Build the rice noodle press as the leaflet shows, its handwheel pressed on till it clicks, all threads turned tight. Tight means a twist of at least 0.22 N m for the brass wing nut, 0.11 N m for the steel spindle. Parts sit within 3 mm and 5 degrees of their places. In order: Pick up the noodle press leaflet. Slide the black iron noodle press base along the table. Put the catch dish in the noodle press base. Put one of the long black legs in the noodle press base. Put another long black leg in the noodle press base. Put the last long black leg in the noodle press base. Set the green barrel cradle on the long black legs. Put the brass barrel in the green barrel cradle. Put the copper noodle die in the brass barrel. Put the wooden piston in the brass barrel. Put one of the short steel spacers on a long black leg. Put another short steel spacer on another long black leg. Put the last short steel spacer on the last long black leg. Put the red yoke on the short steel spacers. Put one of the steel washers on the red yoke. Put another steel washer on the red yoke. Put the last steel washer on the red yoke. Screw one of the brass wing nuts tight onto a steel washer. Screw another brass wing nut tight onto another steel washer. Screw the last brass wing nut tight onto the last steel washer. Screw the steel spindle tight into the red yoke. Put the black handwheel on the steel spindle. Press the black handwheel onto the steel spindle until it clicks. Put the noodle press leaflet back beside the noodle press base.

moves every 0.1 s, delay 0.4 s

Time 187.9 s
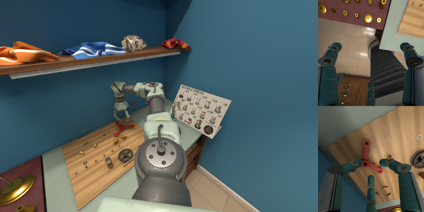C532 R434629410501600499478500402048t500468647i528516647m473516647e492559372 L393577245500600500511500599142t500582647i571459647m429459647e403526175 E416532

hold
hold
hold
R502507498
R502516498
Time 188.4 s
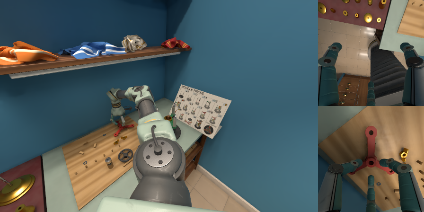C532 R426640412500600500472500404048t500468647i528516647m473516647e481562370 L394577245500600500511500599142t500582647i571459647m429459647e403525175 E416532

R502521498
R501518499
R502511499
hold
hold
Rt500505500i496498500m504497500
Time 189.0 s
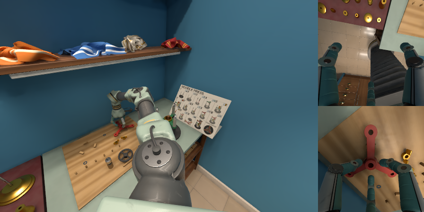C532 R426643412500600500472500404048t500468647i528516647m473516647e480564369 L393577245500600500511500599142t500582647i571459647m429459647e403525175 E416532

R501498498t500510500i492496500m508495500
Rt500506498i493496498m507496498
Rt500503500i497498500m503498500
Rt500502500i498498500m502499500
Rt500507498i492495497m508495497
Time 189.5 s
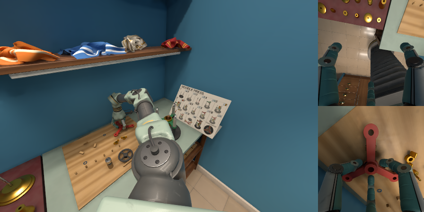C532 R426648412500600500472500404046t500469647i527515647m473515647e479565369 L394577245500600500511500599142t500582647i571459647m429459647e403525175 E416532

Rt500503500i497499500m503499500
Rt500503499i495498498m504498498
Rt500509497i489494495m511494495
Rt500514493i482489490m518490490
R501497498t500514493i482489490m518490490
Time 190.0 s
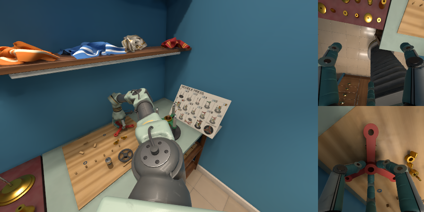C532 R426648412500600500472500404030t500477647i520512647m480511647e479565369 L394577245500600500511500599142t500582647i571459647m429459647e403525175 E416532

R501493498i482489490m518489490
R501489498t500514493m519489489
R501483499t500515493i480488489m520489489
R501480499m520488488
R501482498
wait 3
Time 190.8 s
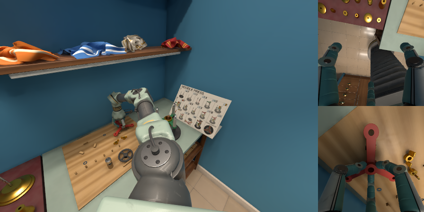C532 R426646411500600500472500404025t500480645i518511646m482510646e480564369 L394577245500600500511500599142t500582647i571459647m429459647e404525175 E416532

hold
R512491493
R524485486m521489488
R542476478
R554470471500499500500
R563464467500496500500
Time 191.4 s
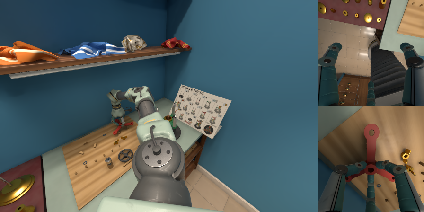C532 R426642411500600500472500404025t500480645i518511646m482510646e481563369 L394577245500600500511500599142t500582647i571459647m429459647e403525175 E416532

R567462465499493500500e581500493
R569460465499489500500e579503488
R570460466499487500500
R571458469500484500500
R572456475500482500500
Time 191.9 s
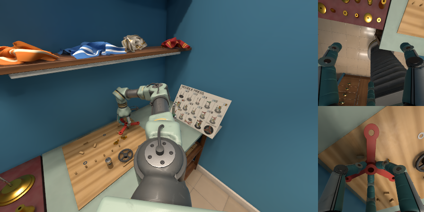C532 R442634403500600501474501404025t500480645i518511646m482510646e505559372 L394577245500600500511500599142t500582647i571459647m429459647e403525175 E416532

R573454485500479499500
R572452495499476499500e553475470
R571451509499474499500e542470472
R567452521499473500500t500514494i481487488m521490488e533467474
R562456531500474500500e521465480
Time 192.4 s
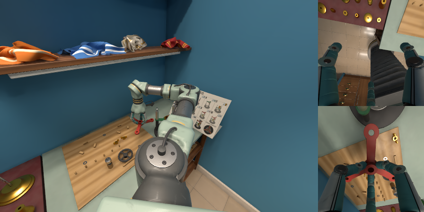C532 R471617390499600501492501400025t500480645i518511646m482510646e538558364 L393577245500600500511500599142t500582647i571459647m429459647e403525175 E416532

R556464535500476500500e511468486
R547475534500480499500
R538485530500485499500
R526498521
R516507512501496500500
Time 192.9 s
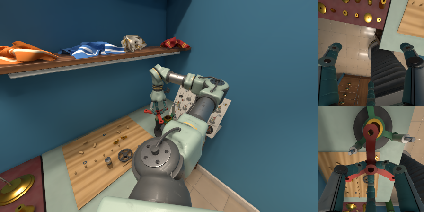C532 R500598394500600500528500404025t500480646i518510646m482511646e556546352 L393576245500600500511500599142t500582647i571459647m429459647e403525175 E416532

R507509504
hold
hold
hold
R501499499499502500500
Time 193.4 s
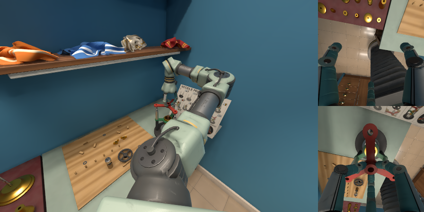C532 R515594406500600499547499411025t500480646i518510646m482511646e557539350 L393577245500600500511500599142t500582647i571459647m429459647e403525175 E416532

R501502499498504500500
R501505499497504500500
R501506499
R501504499
hold
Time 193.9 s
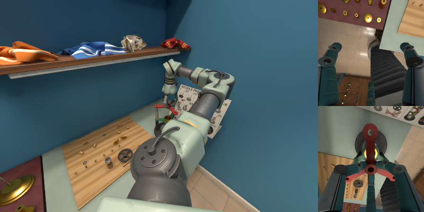C532 R516596407500600500547500412025t500480646i518510646m482511646e558540350 L393577245500600500511500599142t500582647i571459647m429459647e403525175 E416532

hold
hold
R502502498
R502507498i480488488m520489488
R502511498
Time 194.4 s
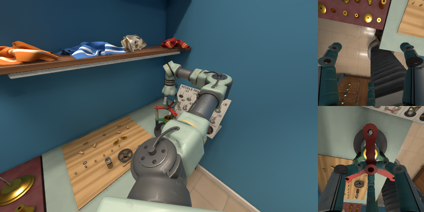C532 R516598407500600497543497410025t500480646i518510646m482511646e557542351 L393577245500600500511500599142t500582647i571459647m429459647e403525175 E416532

R501509499
R501505499
hold
hold
hold
